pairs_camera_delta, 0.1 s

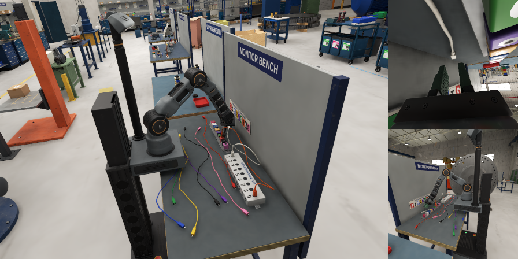R 236 -35 1640, 20 27 94, -98 -2 21, 24. Base. Camera 853, -8 -87 -49

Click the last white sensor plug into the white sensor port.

position x=+2 y=+2 z=+15 rotation rx=+0.2 ry=+2.2 rz=+1.2 | base forward=+0 left=+0 turn_left=+0.0
